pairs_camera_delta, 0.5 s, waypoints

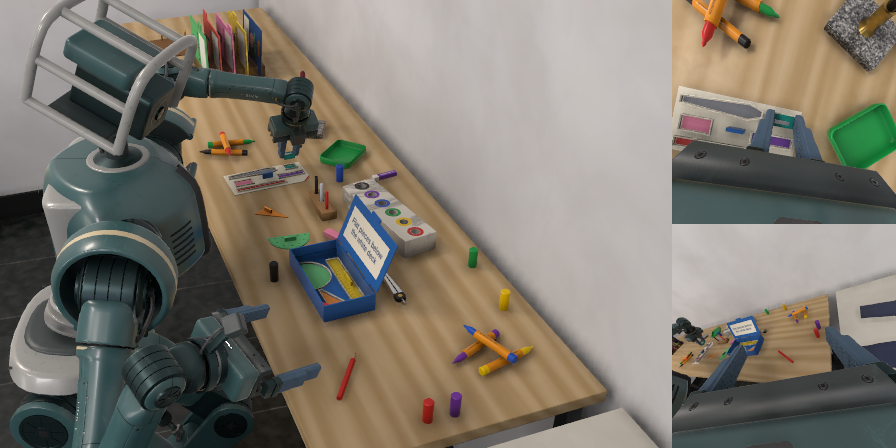R -70 160 1152, 70 -11 70, 61 60 -52, 110. L -117 -180 2080, -16 55 82, 92 -21 32, 27. Base. Camera 1020, 0 -84 -54

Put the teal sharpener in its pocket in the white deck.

R: position x=+0 y=+0 z=+0 | L: position x=+4 y=+19 z=+12 rotation rx=+0.0 ry=-0.1 rz=+0.1 grip=-27 | base forward=+0 left=+0 turn_left=+0.0
